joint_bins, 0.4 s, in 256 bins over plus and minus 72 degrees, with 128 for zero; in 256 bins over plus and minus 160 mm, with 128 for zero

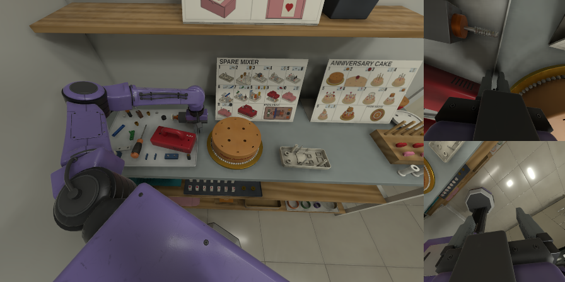R joints 164 73 56 118 8 -151 109, 341 -319 375, 0 0 -100, 0 -100 0, 94. L joints 98 65 64 99 -66 -84 89, 497 348 22, 0 0 -100, 52 -85 0, 16. Torso joints 779. Base. Head 31 55. Camera 112 38 624, 49 29 -82, 52 -86 0

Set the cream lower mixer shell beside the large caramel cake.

128 128 128 128 128 128 128 255 134 131 135 132 137 113 131 42 129 128 128 128 128 128
